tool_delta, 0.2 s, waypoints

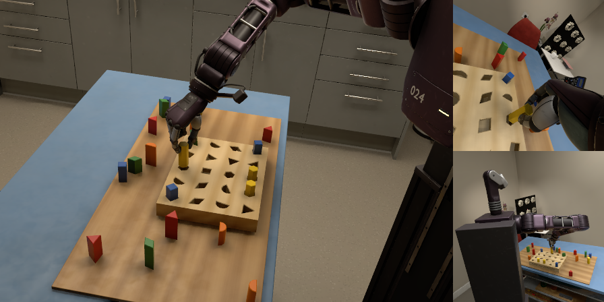R -46 574 820, -1 100 0, -78 -1 -63, 7, tips 13 27 104, 14 54 105, 5 38 53, -8 36 47, -18 35 43. Base. Camera 675, 5 58 82, 100 -8 0

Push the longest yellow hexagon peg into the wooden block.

R499498506498499504493t501510497i501490497m500500500r500499500l501499501 B500500500
